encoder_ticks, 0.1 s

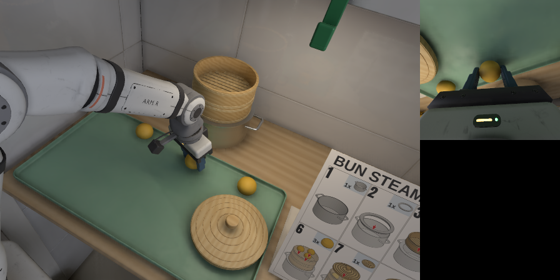R joints 6 15 111 -2 41 8, 569 -59 834, 23 -5 -97, 21 98 0, 48. Torso joints 288. Camera 145 -322 1432, 62 33 -72, 58 -80 13
2116,2214,3311,2022,2513,2139,48,288

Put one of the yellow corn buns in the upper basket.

2113,2171,3290,2016,2572,2160,48,289
